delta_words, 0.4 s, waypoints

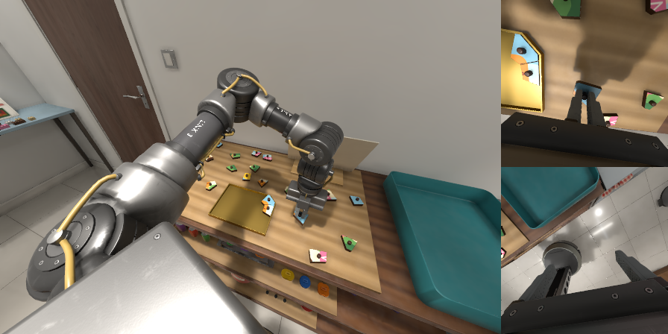R 565 247 -82, 0 100 0, 76 0 -65, 110. L 172 489 342, 0 100 0, 90 0 -43, 11. Base. Head 41 39. Camera 567, 0 64 77, 100 0 0

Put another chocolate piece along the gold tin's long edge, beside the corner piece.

R right 0 L left 34 away 30 ccw 27 close 2 B500500500
